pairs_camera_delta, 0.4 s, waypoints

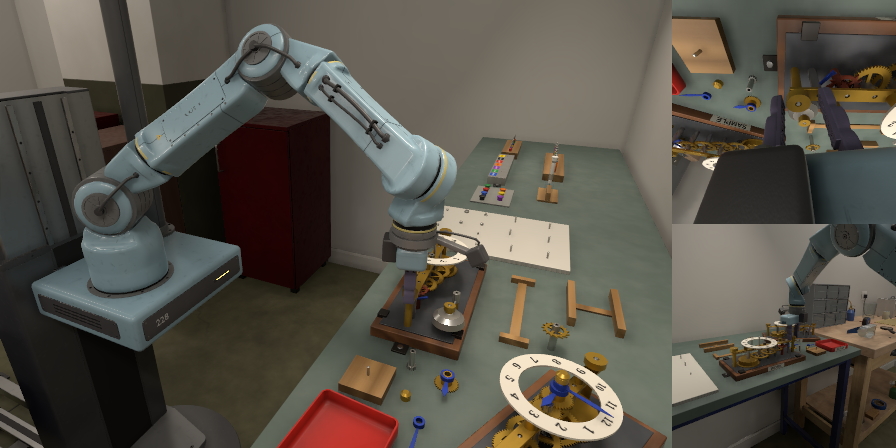R 113 107 663, 1 92 40, 21 -39 90, 34. Base. Camera 461, 0 -91 -41

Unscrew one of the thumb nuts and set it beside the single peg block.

position x=+0 y=-1 z=+2 rotation rx=+0.0 ry=+0.3 rz=+0.4 grip=-34
